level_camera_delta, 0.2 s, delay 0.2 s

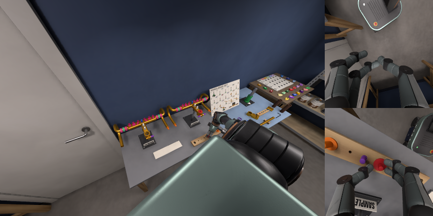R 407 852 475, -4 100 -6, -57 -7 -82, 23, tips 0 -21 145, 12 19 147, -12 20 147. L -300 750 -132, 3 100 0, 4 0 -100, 8, tips 0 6 144, 12 -33 146, -12 -5 145. Base. Head -38 47. Camera 1693, 0 73 68, 100 0 0

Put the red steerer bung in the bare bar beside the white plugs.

R499499501500500500487t500507501i500494501m500494501 L500500500500500500499t500499500i500500500m500501500 B500500500
